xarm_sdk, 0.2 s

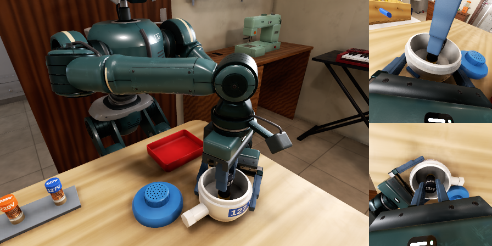R 608 -152 81, -1 1 -100, 22 -97 -1, 27. L 605 -148 26, 41 -86 -31, -90 -43 0, 106. Base. Camera 793 -423 401, -64 57 -51, 68 73 -3
right.set_servo_cartesian([608.1, -152.5, 81.5, -179.5, 0.5, 12.9])
right.set_gripper_position(206)
left.set_servo_cartesian([605.5, -148.0, 26.1, -179.5, -71.9, -64.9])
left.set_gripper_position(816)
base.move(0.0, 0.0, 0.0)

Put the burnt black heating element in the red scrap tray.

right.set_servo_cartesian([608.7, -151.7, 93.5, -179.5, 0.5, -1.1])
right.set_gripper_position(2)
left.set_servo_cartesian([606.0, -147.2, 25.1, -179.2, -71.9, -64.6])
left.set_gripper_position(739)
